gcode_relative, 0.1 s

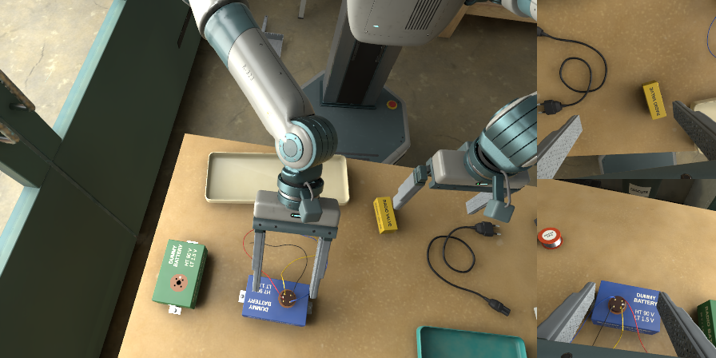R 849 -291 128, 67 -4 -75, -5 -100 1, 87. L 684 -16 136, 0 0 -100, 0 -100 0, 128. Camera 942 -328 772, -41 -1 -91, -6 100 2

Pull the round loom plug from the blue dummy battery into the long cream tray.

T1 G91 G1 X1.5 Y0.5 Z-1.9
T2 G91 G1 X0.4 Y-0.8 Z-0.2
